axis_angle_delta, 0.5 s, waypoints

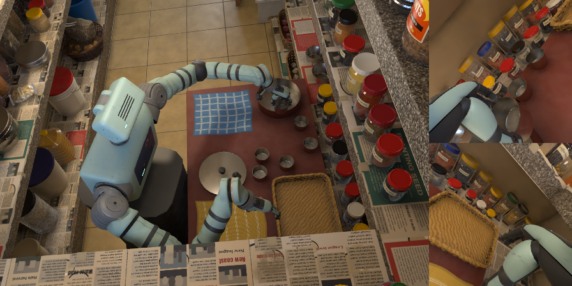R 550 -110 1042, 0 0 -100, 100 0 0, 81, tips 13 -10 103, 18 89 104, 3 90 105. L 549 451 918, 0 0 -100, -99 -11 0, 38, tips 13 -4 105, 13 -72 106, 5 -37 55. Base. Camera 616 -570 2270, -20 49 -85, 97 21 -11

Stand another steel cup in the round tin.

right position: 0.0 0.0 0.0; rotation: -0.51 -0.86 -0.04 0.1
left position: 0.3 12.6 0.0; rotation: 0.02 0.03 -1.00 7.1; gripper: 2.4; thumb: 0.1 -1.2 0.0; index: 0.1 1.2 0.0; middle: 0.0 -0.1 -0.3
base: 0.0 0.0 0.0
